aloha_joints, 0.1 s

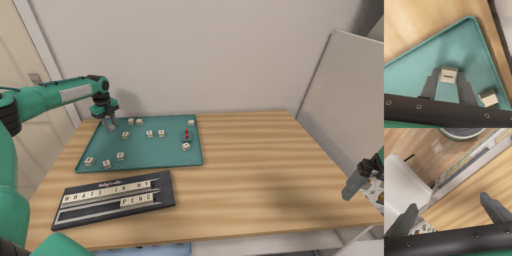R joints 107 52 -89 123 -73 97 -108, 454 -211 231, 0 0 -100, 0 100 0, 110. L joints 94 65 -111 57 101 -77 -109, 611 686 26, 0 0 -100, 99 -16 0, 32. Torso joints 592. Base. Head 25 38. Camera 133 38 556, 72 33 -61, 42 -91 0
[1.641, 1.140, -1.931, 1.001, 1.757, -1.335, -1.902, 0.29, 1.875, 0.914, -1.546, 2.148, -1.269, 1.689, -1.886, 1.00, 0.592, 0.000, 0.000, 0.000, 0.435, 0.655]

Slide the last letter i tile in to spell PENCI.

[1.639, 1.137, -1.930, 0.998, 1.758, -1.336, -1.903, 0.00, 1.875, 0.914, -1.546, 2.148, -1.269, 1.689, -1.886, 1.00, 0.592, 0.000, 0.000, 0.000, 0.433, 0.655]
